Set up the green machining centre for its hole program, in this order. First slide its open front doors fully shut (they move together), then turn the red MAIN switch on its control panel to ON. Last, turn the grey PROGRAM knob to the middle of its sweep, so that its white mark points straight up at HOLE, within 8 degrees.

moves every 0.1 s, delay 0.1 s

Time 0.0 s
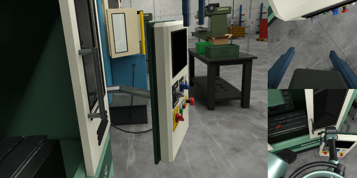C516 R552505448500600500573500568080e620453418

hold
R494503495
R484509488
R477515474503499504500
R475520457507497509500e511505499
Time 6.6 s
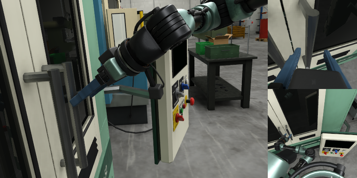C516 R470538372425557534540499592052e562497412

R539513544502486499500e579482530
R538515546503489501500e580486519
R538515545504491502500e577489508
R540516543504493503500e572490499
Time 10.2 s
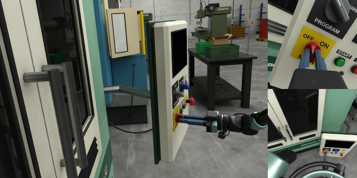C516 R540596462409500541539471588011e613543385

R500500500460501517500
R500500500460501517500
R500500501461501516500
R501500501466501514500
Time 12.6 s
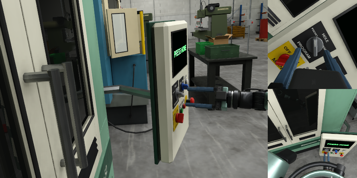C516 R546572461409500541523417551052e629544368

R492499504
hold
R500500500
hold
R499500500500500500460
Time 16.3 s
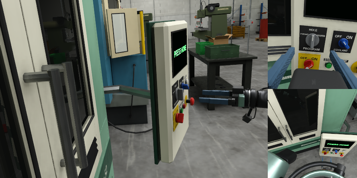C516 R560571455408500540540500592080e643537367

hold
hold
hold
hold
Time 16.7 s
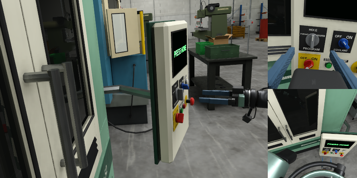C516 R560571455408500540540500592080e643537367

done
